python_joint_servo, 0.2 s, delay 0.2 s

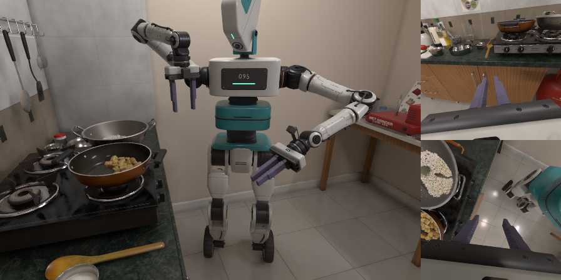R joints -10 132 35 127 135 -79 13, 309 -243 302, 0 1 -100, -60 80 0, 70. L joints 67 53 -96 107 -129 6 22, 529 50 106, 50 -76 -41, -82 -57 5, 20. Torso joints 388. Base. Camera 1290 -17 545, -93 -11 -36, -11 99 -2
right.servo_j([-0.183, 2.310, 0.605, 2.217, 2.349, -1.377, 0.228])
right.gripper.move(0.070)
left.servo_j([1.173, 0.929, -1.673, 1.876, -2.246, 0.105, 0.378])
left.gripper.move(0.020)
torso.move(0.388)
base.move(0.000, 0.000, 0.000)

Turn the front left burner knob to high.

right.servo_j([-0.185, 2.315, 0.607, 2.216, 2.351, -1.376, 0.229])
left.servo_j([1.173, 0.930, -1.674, 1.876, -2.246, 0.104, 0.378])
base.move(0.000, 0.000, -0.136)
